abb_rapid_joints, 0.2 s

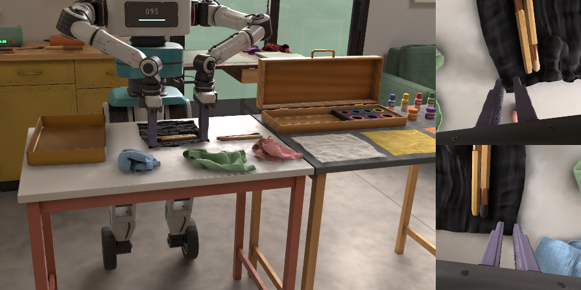R joints 91 14 -115 80 -84 66 -26, 490 -56 27, 0 0 -100, 100 1 0, 18. L joints 87 28 -108 91 86 -70 -25, 473 128 28, 0 0 -100, -100 -1 0, 19. Torso joints 387. Base. Camera 2111 -300 618, -90 27 -35, 27 96 3
T_ROB_R: MoveAbsJ [90.7,13.8,-114.7,79.8,-84.4,65.9,-26.0], vmax, fine, tool0;
T_ROB_R: g_MoveTo 17.9;
T_ROB_L: MoveAbsJ [86.6,28.5,-108.2,91.5,86.1,-70.5,-25.1], vmax, fine, tool0;
T_ROB_L: g_MoveTo 18.9;
Set_torso [386.9];
Set_base [0.0,0.0,0.0];

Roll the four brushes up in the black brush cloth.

T_ROB_R: MoveAbsJ [89.6,13.4,-115.2,79.0,-85.1,65.0,-26.0], vmax, fine, tool0;
T_ROB_L: MoveAbsJ [86.1,28.0,-109.5,90.7,85.8,-68.9,-25.1], vmax, fine, tool0;
